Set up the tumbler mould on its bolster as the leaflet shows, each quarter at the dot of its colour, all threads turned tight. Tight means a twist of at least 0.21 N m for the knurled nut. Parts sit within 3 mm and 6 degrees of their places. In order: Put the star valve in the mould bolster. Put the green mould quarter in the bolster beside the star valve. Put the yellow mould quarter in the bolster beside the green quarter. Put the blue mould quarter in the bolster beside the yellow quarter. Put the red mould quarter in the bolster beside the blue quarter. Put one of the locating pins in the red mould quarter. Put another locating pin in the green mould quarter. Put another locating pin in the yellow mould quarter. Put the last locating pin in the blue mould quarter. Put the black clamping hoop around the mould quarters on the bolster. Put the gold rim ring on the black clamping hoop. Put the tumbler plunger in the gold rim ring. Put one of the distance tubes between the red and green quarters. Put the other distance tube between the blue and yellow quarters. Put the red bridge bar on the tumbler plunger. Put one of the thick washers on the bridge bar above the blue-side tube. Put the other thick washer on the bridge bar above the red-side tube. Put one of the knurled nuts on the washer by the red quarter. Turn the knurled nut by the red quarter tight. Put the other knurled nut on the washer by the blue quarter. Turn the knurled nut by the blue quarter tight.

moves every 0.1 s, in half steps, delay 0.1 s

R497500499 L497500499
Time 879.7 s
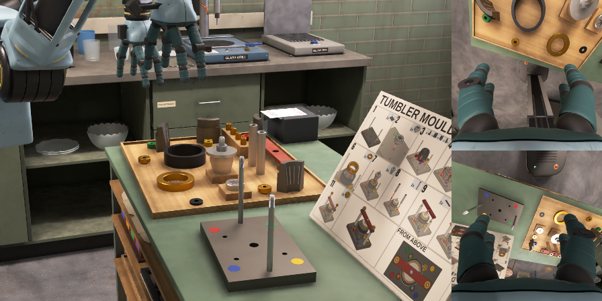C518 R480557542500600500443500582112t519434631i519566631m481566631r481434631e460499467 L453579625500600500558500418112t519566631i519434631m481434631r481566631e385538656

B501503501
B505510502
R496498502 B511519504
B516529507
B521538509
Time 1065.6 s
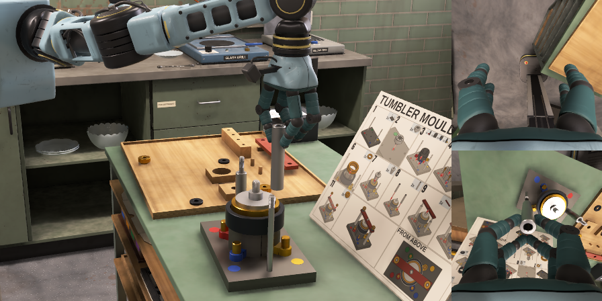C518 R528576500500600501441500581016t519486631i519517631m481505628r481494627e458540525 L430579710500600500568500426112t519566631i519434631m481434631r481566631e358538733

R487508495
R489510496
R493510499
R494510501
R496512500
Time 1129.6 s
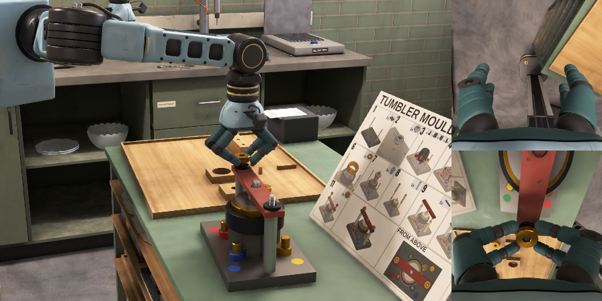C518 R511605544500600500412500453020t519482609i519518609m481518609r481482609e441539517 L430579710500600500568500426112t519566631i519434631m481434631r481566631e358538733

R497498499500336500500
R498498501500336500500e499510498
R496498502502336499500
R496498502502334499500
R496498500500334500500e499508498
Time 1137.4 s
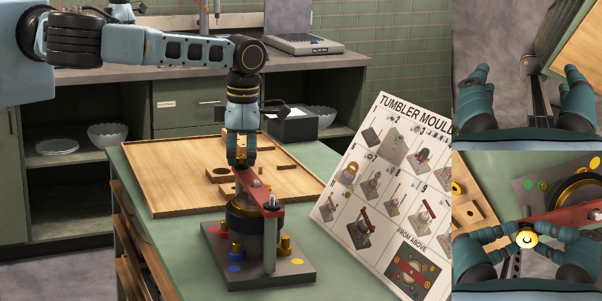C518 R511606544500600500507500400020t519482609i519518609m481518609r481482609e441540516 L430579710500600500568500426112t519566631i519434631m481434631r481566631e358538733

R497498499499336498500
R498498501500336500500
R497498499500336500500e502510499
R497498499500344500500
R497498499500384500500
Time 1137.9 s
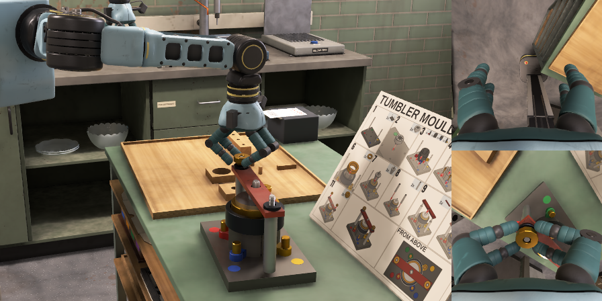C518 R511606544500600500593500462020t519482609i519518609m481518609r481482609e441541516 L430579710500600500568500426112t519566631i519434631m481434631r481566631e358538733

R496498500500432500500
hold
R496498502
hold
hold
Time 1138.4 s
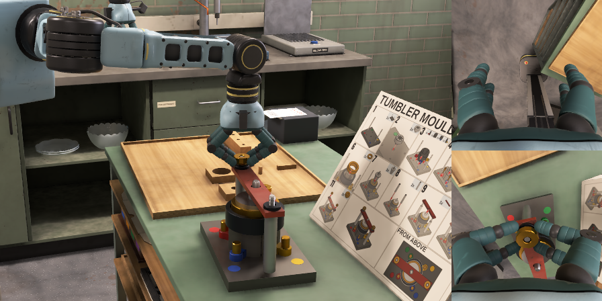C518 R511606544500600500600500501020t519482609i519518609m481518609r481482609e440542516 L430579710500600500568500426112t519566631i519434631m481434631r481566631e358538733

R497498499500502500500t500505500i500495500m500495500r500505500
R497498499500506500500
R497498499500514500500t500505500i500495500m500495500r500505500
R496498502500524500500t500505500m500495500r500505500
R496498502500542500500t500499500i500501500m500495500r500505500
R496498500500562500500t500501499i500497498m500497498r500503498
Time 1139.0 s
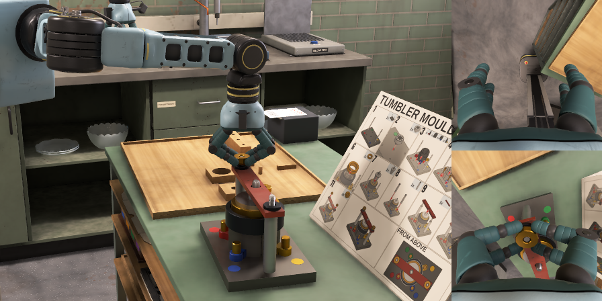C518 R511606544500600500600500495010t519487609i519513609m481513609r481487610e441542516 L430579710500600500568500426112t519566631i519434631m481434631r481566631e358538733

R497500499500592500500t500504496i500492494m500493494r500506494e500500500
R498500501499622498500t500506496i500490494m500492493r500508493
R496498502499642498500t500506496i500491494m500491493r500508493
R496496500499652498500t500506496i500491494m500491493r500509493e500500500
R496496500500656500500i500490493m500490493r500510493
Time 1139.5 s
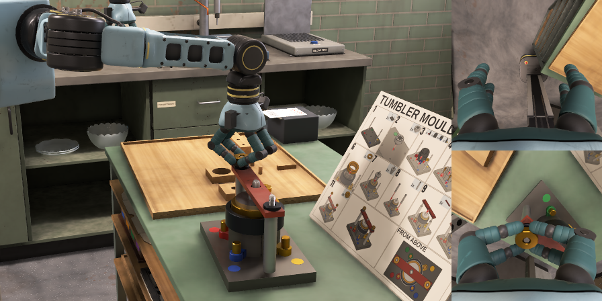C518 R511606544500600500578500438006t519489608i519511608m481511608r481490608e441541516 L430579710500600500568500426112t519566631i519434631m481434631r481566631e358538733

R496496500500658500500t500506496r500509493
R496496500500658500500t500507496i500490493m500490493r500510493
R496496500499658498500i500490493e504494503
R496496502499658498500
R496496500500658500500e503500501
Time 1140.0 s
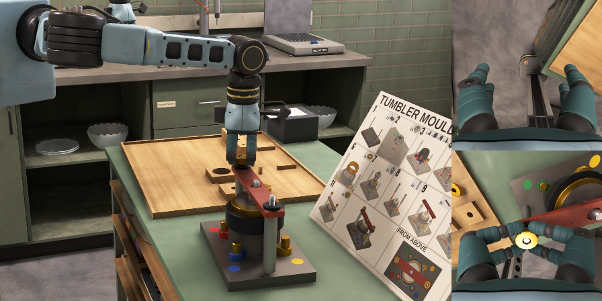C518 R511606544500600500484500401004t519490607i519510607m481509607r481491607e441540516 L430579710500600500568500426112t519566631i519434631m481434631r481566631e358538733

R496496500500658500500
R496496500500660500500
R496496500500660500500e503498501
R496496500500658500500
R496496500500658500500
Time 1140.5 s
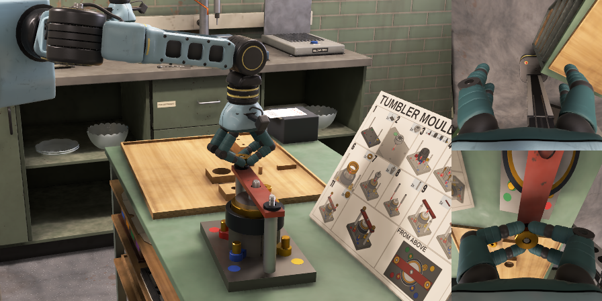C518 R511606544500600500410500457004t519490607i519510607m481509607r481491608e441539516 L430579710500600500568500426112t519566631i519434631m481434631r481566631e358538733

R496496500500658500500
R496496500500658500500e504494503
R496496500499658498500
R496496500500658500500e503498501
R496496500500658500500
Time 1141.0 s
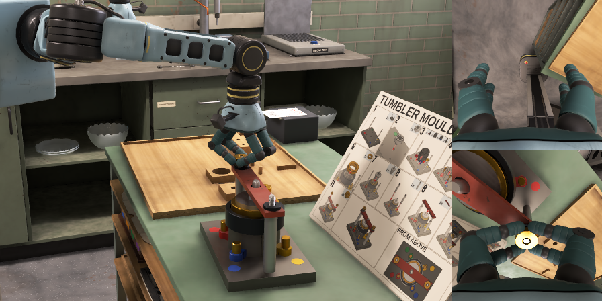C518 R511606544500600500425500567004t519490607i519510607m481509607r481491608e441537517 L430579710500600500568500426112t519566631i519434631m481434631r481566631e358538733

R496496500500658500500
R496496500500658500500e504494503
R496496500500658500500
R496496500500652500500
R496496500500612500500
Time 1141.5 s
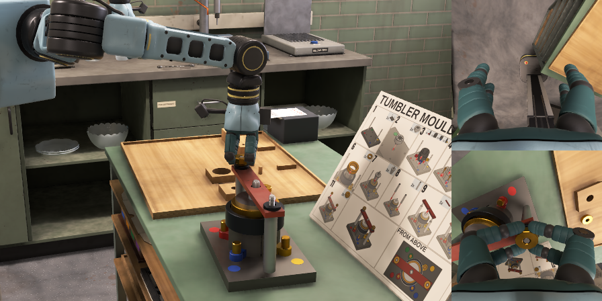C518 R511606544499600500522500597004t519490607i519510607m481509607r481491608e441536517 L430579710500600500568500426112t519566631i519434631m481434631r481566631e358538733

Re503500501
hold
Rt500506497i500491494m500491494r500509494
Rt500505498i500493496m500493496r500507496
hold
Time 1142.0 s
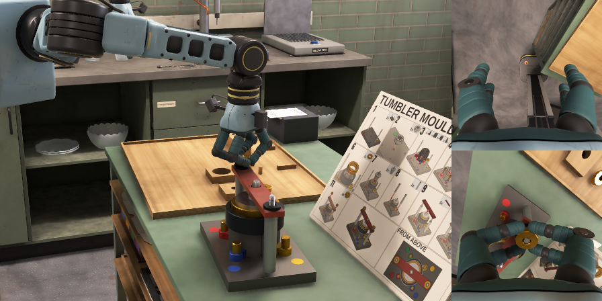C518 R511606544499600500566500575004t519490608i519510608m481509608r481491608e441535517 L430579710500600500568500426112t519566631i519434631m481434631r481566631e358538733

Rr500507495
Rt500502498i500496497m500496497r500504497
R496498502499494498500t500497499i500502499m500502499r500497499
R496498502499476498500t500493501i500507501m500507501r500492501
R496498500499450498500t500493501i500507501m500507501r500492501
R496496500500412500500t500494501i500507501m500507501r500492501
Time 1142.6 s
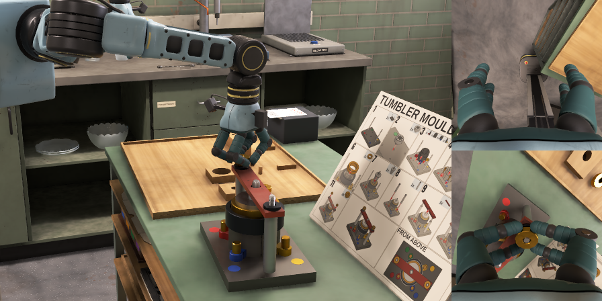C518 R511606544500600500561500579012t519486609i519514608m481514609r481487609e441535517 L430579710500600500568500426112t519566631i519434631m481434631r481566631e358538733

R497498499500378500500t500497500e501512497
R497498499500354500500t500499500i500501500m500501500r500498500
R500498500500342500500t500501500r500501500
R498498501500338500500e502510499
R498498501500336500500
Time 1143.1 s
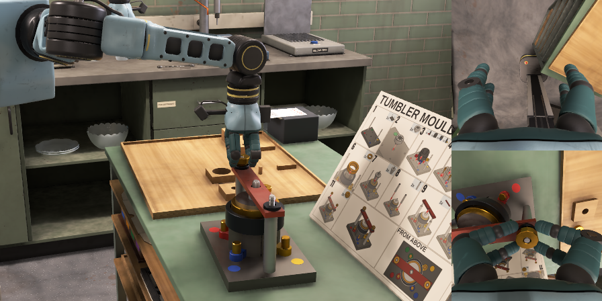C518 R511606544500600500480500598020t519482609i519518609m481518609r481482609e441537517 L430579710500600500568500426112t519566631i519434631m481434631r481566631e358538733

R496498502500336500500
R496498502500336500500e499508498
R496498502500336500500
R497498499500336500500
R497498499500336500500e499508498
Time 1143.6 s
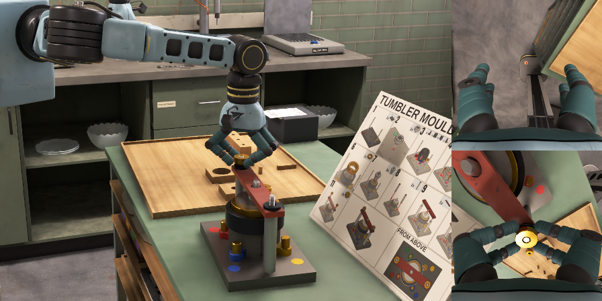C518 R511606544500600500403500525019t519483609i519518609m481518609r481483609e441538517 L430579710500600500568500426112t519566631i519434631m481434631r481566631e358538733

R497498499500336500500
R496498500500334500500e498514496
R496498500500334500500
R496498502502334499500
R498500501502336499500
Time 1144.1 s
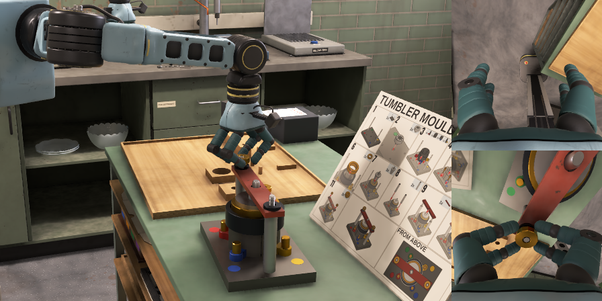C518 R511606544500600500435499424019t519483609i519518609m481518609r481483609e441540516 L430579710500600500568500426112t519566631i519434631m481434631r481566631e358538733

R498498501502336499500e499510498
R497498499500336500500
R497498499499336498500
R497498499499336498500e500504500
R497498499500336500500
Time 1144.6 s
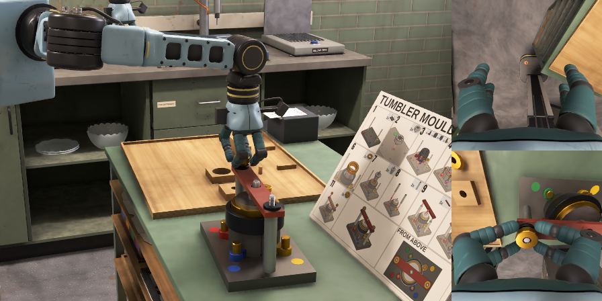C518 R512606544500600500539500408019t519483609i519518609m481518609r481483609e441541516 L430579710500600500568500426112t519566631i519434631m481434631r481566631e358538733

R496498500500336500500e502512499
R497498499500336500500
R498498501500344500500
R496498502500384500500
R496498502500432500500
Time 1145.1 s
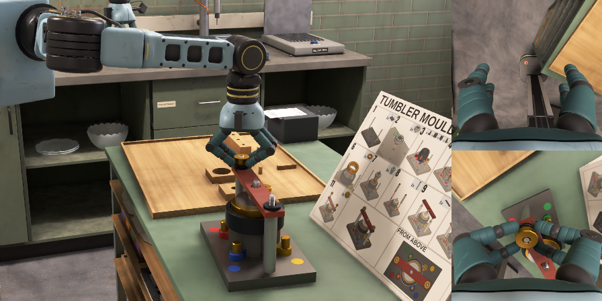C518 R512606544500600500600500492019t519483609i519518609m481518609r481483609e440542516 L430579710500600500568500426112t519566631i519434631m481434631r481566631e358538733

hold
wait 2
R497498499
hold
Rt500505500i500495500m500495500r500505500
R497498499500502500500
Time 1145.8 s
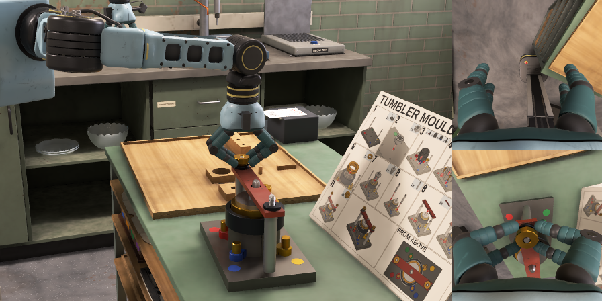C518 R511606544500600500599500512019t519483609i519518609m481518609r481483609e441542516 L430579710500600500568500426112t519566631i519434631m481434631r481566631e358538733

R497498499500506500500t500505500i500495500m500495500r500505500
R496498500500514500500t500505500i500495500m500495500r500505500
R496498502500524500500t500500499i500500499m500495500r500500499
R498498501500540500500t500502498i500497498m500497498r500503498
R498500501500562500500t500504496i500493494m500493494r500507494e503504501
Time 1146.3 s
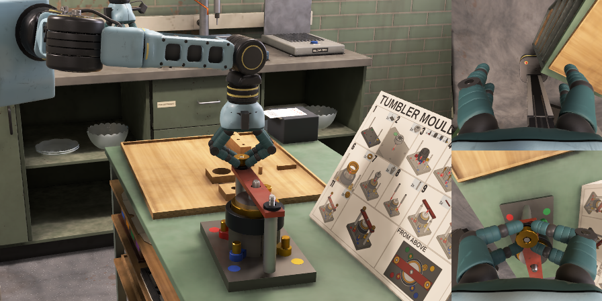C518 R511606544500600500600500506009t519488610i519513610m481513610r481488610e441541516 L430579710500600500568500426112t519566631i519434631m481434631r481566631e358538733

R496500500500594500500t500506496i500491494m500492493r500510494
R496498500500624500500r500508494
R496496500500646500500t500506497i500493496m500492495r500508495e500498500
R498496501500658500500t500506496i500491494m500491493r500509494
R498496501499662498500t500507495i500490493m500490492r500510493
